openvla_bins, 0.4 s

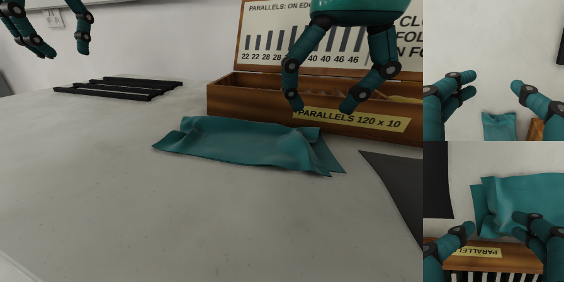R 152 -56 241, -3 86 50, -97 -14 18, 47, tips 0 -33 145, 12 31 146, -12 31 146. L -249 -160 295, 0 86 51, 37 -47 80, 44, tips 0 31 145, 12 -30 146, -12 -31 146. Base. Head 22 30. Camera 155, 0 -87 -50

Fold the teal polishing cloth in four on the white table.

128 148 142 128 125 127 95 128 128 128 128 128 128 128 128 128 128 128 128 128 128 128 90 128 128 128 128 128 128 128 128 128 128 128 128 128 128
